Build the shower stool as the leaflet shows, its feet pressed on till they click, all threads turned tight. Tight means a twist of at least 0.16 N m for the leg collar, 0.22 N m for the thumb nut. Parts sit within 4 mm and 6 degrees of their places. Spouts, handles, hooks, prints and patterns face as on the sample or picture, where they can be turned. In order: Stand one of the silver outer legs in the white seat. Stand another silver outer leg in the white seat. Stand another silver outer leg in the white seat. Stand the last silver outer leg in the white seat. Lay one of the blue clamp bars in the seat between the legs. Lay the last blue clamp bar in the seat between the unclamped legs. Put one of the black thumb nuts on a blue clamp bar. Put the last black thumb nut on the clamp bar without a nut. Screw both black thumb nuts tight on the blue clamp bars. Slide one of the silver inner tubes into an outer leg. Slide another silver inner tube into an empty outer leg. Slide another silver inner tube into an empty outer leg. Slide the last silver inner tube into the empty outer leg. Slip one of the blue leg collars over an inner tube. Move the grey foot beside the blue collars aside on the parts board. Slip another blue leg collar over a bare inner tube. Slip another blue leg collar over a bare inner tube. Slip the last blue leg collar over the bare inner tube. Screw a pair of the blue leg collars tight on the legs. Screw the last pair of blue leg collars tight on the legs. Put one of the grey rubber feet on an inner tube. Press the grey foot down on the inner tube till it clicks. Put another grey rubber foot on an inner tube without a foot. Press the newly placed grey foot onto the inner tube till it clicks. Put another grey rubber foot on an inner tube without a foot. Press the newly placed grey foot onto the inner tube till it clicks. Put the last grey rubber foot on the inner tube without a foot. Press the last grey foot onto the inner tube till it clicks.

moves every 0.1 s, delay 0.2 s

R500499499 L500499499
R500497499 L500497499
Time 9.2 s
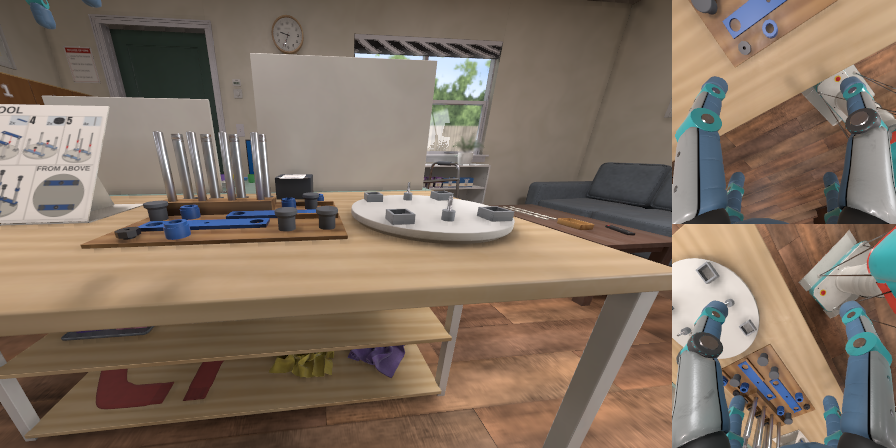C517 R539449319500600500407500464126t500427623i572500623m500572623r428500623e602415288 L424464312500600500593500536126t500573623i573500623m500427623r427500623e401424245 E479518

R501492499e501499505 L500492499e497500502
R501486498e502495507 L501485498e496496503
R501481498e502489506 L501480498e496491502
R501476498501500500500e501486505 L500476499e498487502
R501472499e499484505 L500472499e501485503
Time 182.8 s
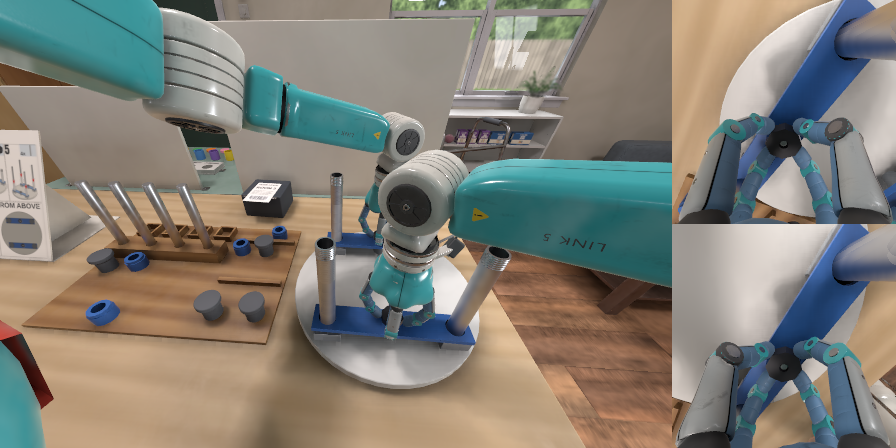C536 R522580299500600500470500405030t500478623i522500623m500522623r478500623e573508249 L527580348500600500596500471030t500521623i522500623m500478623r479500623e463505322 E532536

R500499499499445500500i502500500m500502500 L499499499501444500500t500502500
R499498499500444500500 L499498499501444500500
R500498499500444500500t500499500m500502500 L499499499500444500500
R499499499500444500500i501500500r499500500 L500499499500444500500i502500500m500499500r499500500
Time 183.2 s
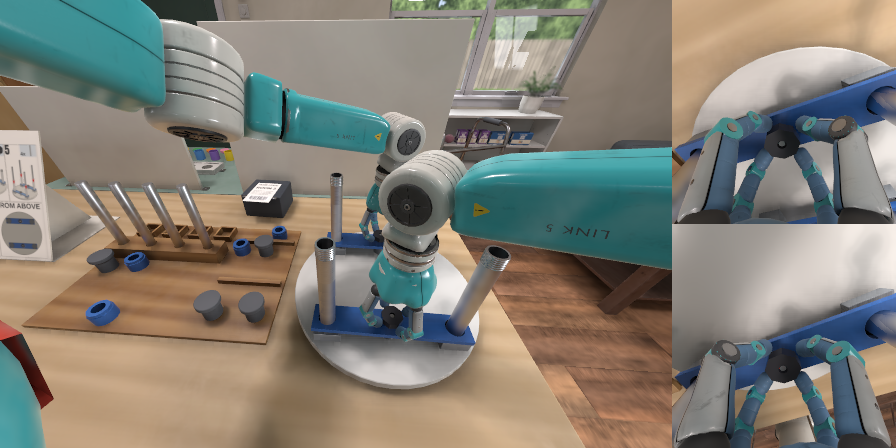C536 R523580299500600500549500413036t500475623i525500623m500525623r475500623e573504252 L527580348500600500586500551036t500525623i525500623m500475623r476500623e463508320 E532536

R500499499500444500500t500499500e500496502 L500499499500444500500t500501500r498500500
R499498499500444500500r499500500 L499499499501444500500m500498500
R500498499500448500500 L499499499501448500500t500501500r498500500e500509495
R500499500500467500500 L499498500500467500500
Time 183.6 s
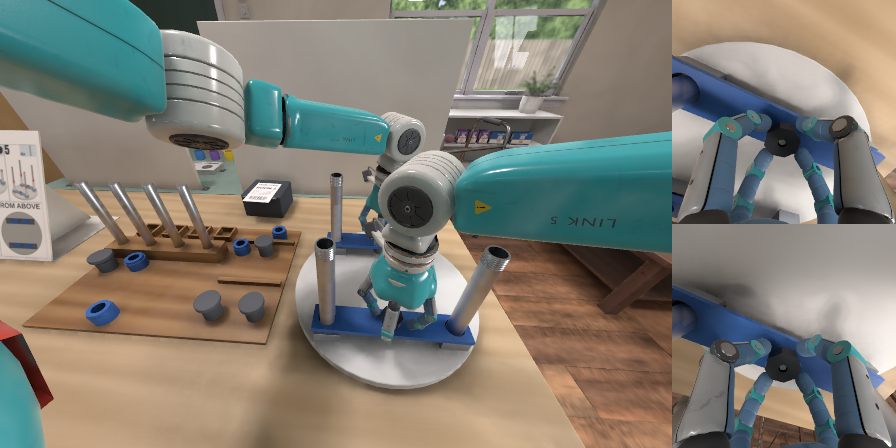C536 R523580299500600500598500478039t500474623i526500623m500526623r474500623e573501253 L527580348500600500521500598037t500525623i526500624m500475623r475500623e463510319 E532536

R500499500i501500501 Lt500501500
L500498499500498500500
R499498499500500500500i501500500
hold
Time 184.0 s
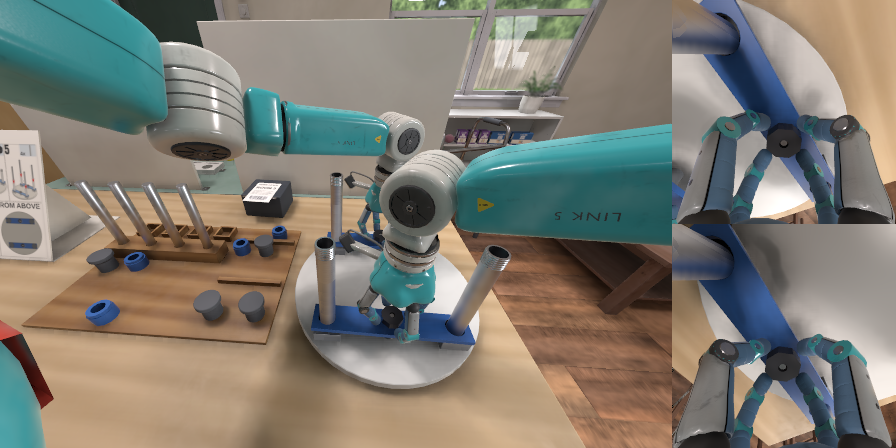C536 R523580299500600500599500517039t500474623i526500623m500526623r474500623e573500254 L527580348500600500481500598039t500526623i527500624m500474623r474500623e463511318 E532536

R499499499t500505500i495500500m500495500r504500500 Lt500497500i495500499m500504500r503500500
R499499499i495500500m500494500r505500500 Lt500496500i494500499r504500500
R499499499500501500500t500506500i495500500r505500500 L499499499500501500500t500496500m500504500r504500500
R499499499500502500500t500501500i495500500m500494500r505500500 L499499499500502500500t500496500i495500500m500505500r504500500
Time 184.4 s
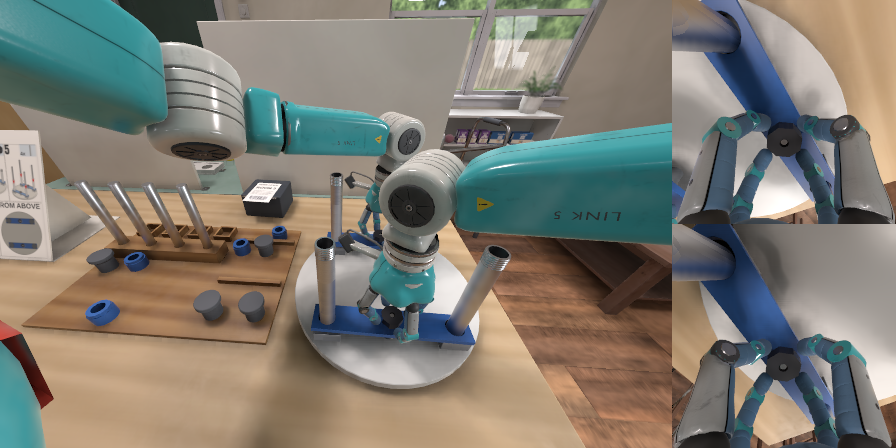C536 R523580299500600500598500517035t500476623i525500623m500524623r475500623e573500254 L527580348500600500481500598037t500525623i525500623m500475623r475500623e463511318 E532536

R499499499500506500500t500502499i498500499m500497499r502500499 L500499499500506500500t500501500i501500500r504500500
R499499499500524500500t500508497i490500496m500488495r510500496 L500499499500524500500m500505500r504500500
R499499499500544500500t500514494i482500491m500480490r518500491 L500499500500544500500t500497499i495500499m500503499r503500499
R499499499500553500500t500517492i477500488m500476487r523500488 L500498500500553500500t500490497i486500495m500510496r510500496
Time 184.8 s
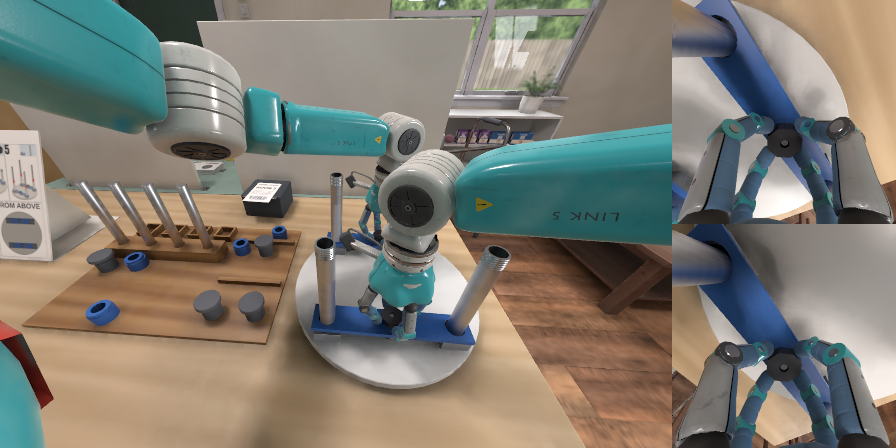C536 R522580299500600500600500509031t500478624i522500624m500522624r478500623e573500254 L527580348500600500490500599031t500524623i523500623m500479623r478500623e463511318 E532536

R500498499500555500500m500476487 L499498500500555500500t500486495i480500492m500515493r515500493
R500498499501556500500r521500489 L500498500500556499500t500488495m500516492
R500498499501556500500 L500497500500556499500
R500498499500555500500e499511494 L501497500500555500500t500489495i481500491m501517492r515500493
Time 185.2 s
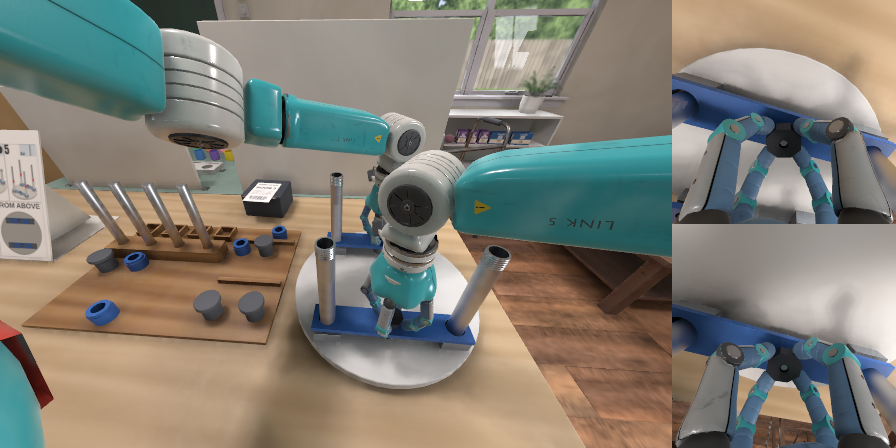C536 R522580299500600500577500437028t500479623i521500623m500521623r480500623e573502253 L527580348500600500562500578028t500522623i522500623m500480623r480500623e463509319 E532536

R499498499500555500500 L501497500500555500500t500487494i479500489m501519490r517500491
R500498499500556500500 L501497499500556500500t500486493i477500488m501521489r520500490e501497502
R500498499500552500500 L501497499499552500500t500485493i476500487m501522488r520500489
R500498499500533499500 L502497499499533500500m501522488
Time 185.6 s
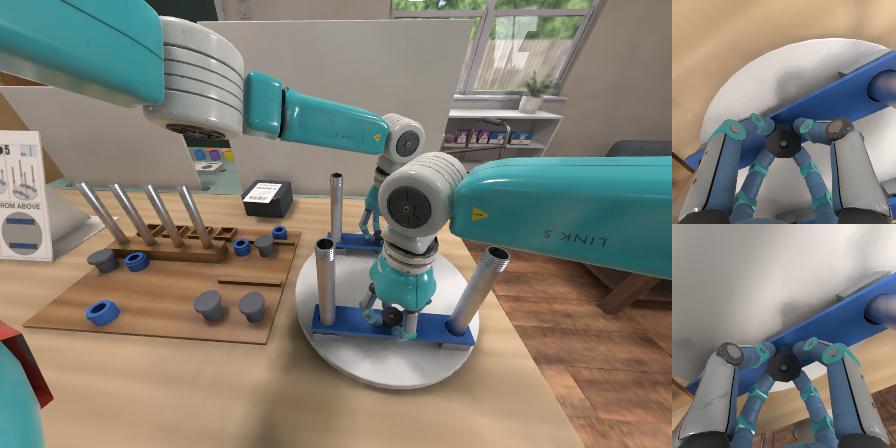C536 R522581299500600500506500400028t500479623i521500623m500520623r480500623e573507250 L527581348500600500600500508028t500521623i521500623m500480623r480500623e463506321 E532536

L502497499500513499500m501522488
R500498499500502500500
hold
hold
